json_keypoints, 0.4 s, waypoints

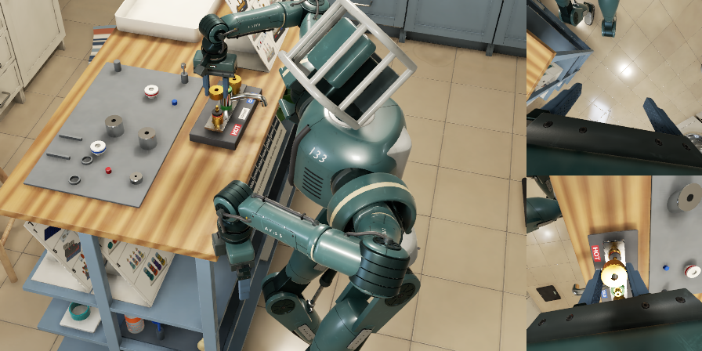R 242 -456 159, 1 0 -100, 91 -42 1, 40. L 343 237 257, 0 0 -100, 0 100 0, 110. Base. Camera 530 1164 1485, -18 -68 -71, -97 25 0
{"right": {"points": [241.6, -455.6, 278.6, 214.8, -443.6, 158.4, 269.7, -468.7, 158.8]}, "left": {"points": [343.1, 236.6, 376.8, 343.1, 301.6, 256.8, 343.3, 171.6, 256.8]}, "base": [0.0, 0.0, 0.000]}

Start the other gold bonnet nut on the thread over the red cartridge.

{"right": {"points": [242.8, -457.0, 264.4, 220.1, -446.4, 144.4, 265.8, -468.0, 144.5]}, "left": {"points": [343.1, 236.6, 376.9, 343.1, 301.5, 256.8, 343.3, 171.5, 256.9]}}
